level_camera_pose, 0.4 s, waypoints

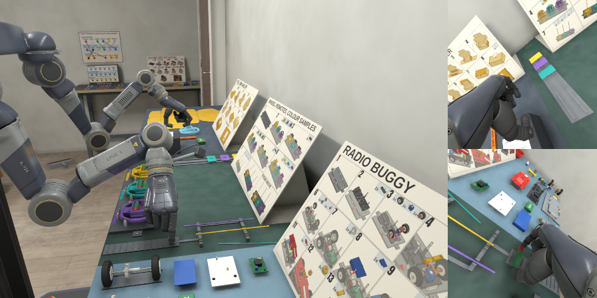R -134 441 628, 0 100 0, 19 0 -98, 29, tips 15 17 124, 15 77 125, 6 44 64, -10 41 58, -21 40 52. L -197 350 1229, 0 100 0, -99 0 -16, 24, tips 16 -20 106, 16 -74 107, 6 -44 74, -10 -40 66, -22 -39 60. Base. Camera 473, -1 34 94, 100 2 0
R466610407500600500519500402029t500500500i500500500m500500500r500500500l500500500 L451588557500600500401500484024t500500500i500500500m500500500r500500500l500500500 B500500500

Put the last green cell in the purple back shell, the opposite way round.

R463602411500600500556500417014t501515498i502485498m500501499r500501499l500501499 Lr500500499
